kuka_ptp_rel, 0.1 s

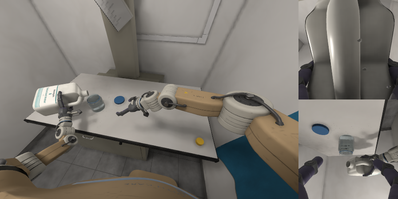R joints 79 -12 -99 66 -27 -9 -2, 423 229 1029, 24 75 -62, -95 31 0, 92, tips 0 -55 146, 0 54 147. L joints 3 35 -22 52 58 14 57, 438 654 992, 81 53 24, 18 16 -97, 111, tips 0 68 145, 0 -60 148. Torso joints 603. Camera 95 20 1473, 67 13 -73, 19 -98 0

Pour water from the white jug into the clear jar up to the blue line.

R: GRIP(92.3)
L: PTP_REL {A1 0.29, A2 -0.36, A3 0.84, A4 -0.70, A5 -0.62, A6 1.03, A7 1.99}
L: GRIP(96.3)
